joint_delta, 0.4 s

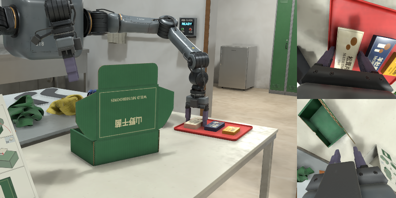R joints 118 37 -110 97 -72 21 95, 541 -176 296, 11 17 -98, 84 -54 0, 43. L joints 93 68 -124 84 -59 4 36, 437 526 19, 0 0 -100, 94 33 0, 73. Torso joints 396. Base. Camera 1584 -776 465, -74 65 -19, 65 76 3

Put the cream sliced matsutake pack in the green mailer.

L501501500501499500502498
